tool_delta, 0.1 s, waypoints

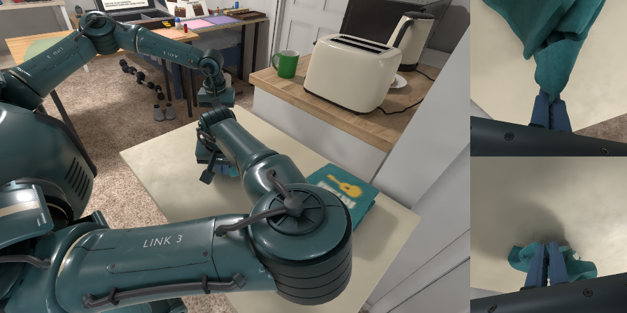R -21 462 461, 3 94 34, -100 1 5, 5. L -36 460 693, 11 99 9, -98 10 15, 3. Base. Camera 553, 2 67 74, 100 -3 0

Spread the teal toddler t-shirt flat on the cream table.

R496497473499500499498 L503513472497500499499 B499500500
